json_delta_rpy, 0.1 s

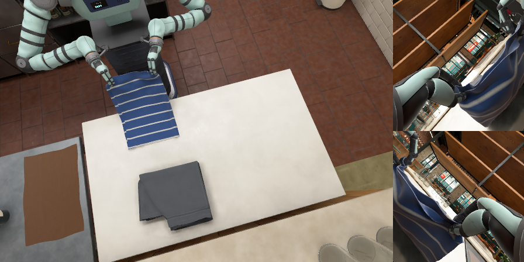R 412 -94 1032, 62 16 -76, 74 20 65, 0, tips 13 29 106, 18 41 105, 4 42 107. L 419 103 1031, 61 -22 -76, -72 26 -65, 0, tips 12 -34 103, 17 -47 104, 2 -47 104. Base. Camera 1020 160 1943, -28 5 -96, 30 95 -4

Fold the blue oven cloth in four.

{"right": {"position": {"x": 4.1, "y": 0.0, "z": 0.5}, "rotation": {"roll": 0.0, "pitch": 0.5, "yaw": 0.0}}, "left": {"position": {"x": 5.2, "y": 1.0, "z": 1.4}, "rotation": {"roll": 0.0, "pitch": 0.5, "yaw": 0.0}}}
